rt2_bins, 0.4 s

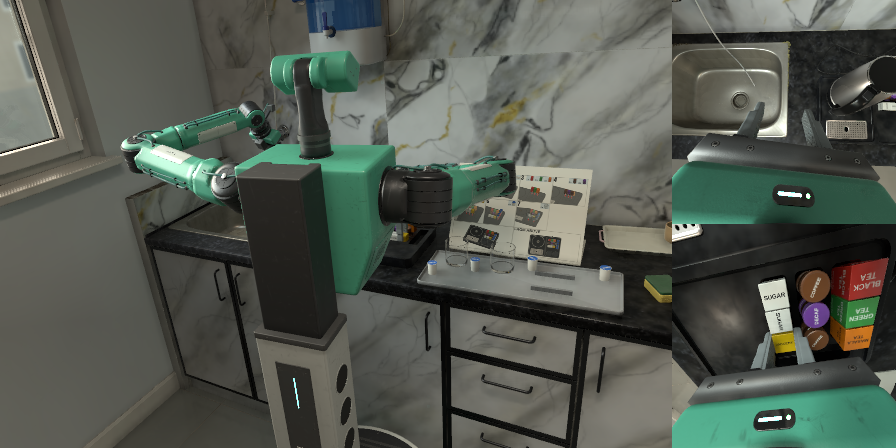R 603 -16 47, 0 0 -100, 100 -10 0, 28. L 581 432 345, 59 -1 -81, -22 -96 -15, 56. Base. Camera -943 -517 804, 83 40 -39, 40 -91 -10

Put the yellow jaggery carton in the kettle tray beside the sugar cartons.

0 128 128 130 128 128 128 155 128 128 128 128 128 128 124 128 128 128
